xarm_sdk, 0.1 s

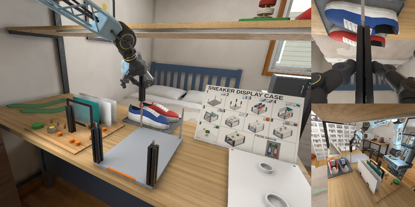R 816 75 262, 63 24 -74, -31 95 4, 19, tips 0 -22 175, 30 94 176, 0 20 177, -30 95 177. Base. Camera 259 -483 421, 73 61 -31, 65 -76 6
arm.set_servo_cartesian([816.2, 75.1, 262.0, 176.7, 42.5, -163.9])
arm.set_gripper_position(106)
arm.move_thumb(0.0, -22.0, 174.7)
arm.move_index(30.3, 94.5, 175.8)
arm.move_middle(0.0, 20.4, 176.7)
arm.move_ring(-30.3, 94.6, 176.6)
base.move(0.0, 0.0, 0.0)

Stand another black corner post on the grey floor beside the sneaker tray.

arm.set_servo_cartesian([816.3, 75.2, 245.8, 176.8, 42.5, -163.8])
arm.set_gripper_position(23)
arm.move_thumb(0.0, 0.1, 165.7)
arm.move_index(30.3, 94.6, 175.8)
arm.move_middle(0.0, -12.7, 160.7)
arm.move_ring(-30.3, 94.6, 176.7)
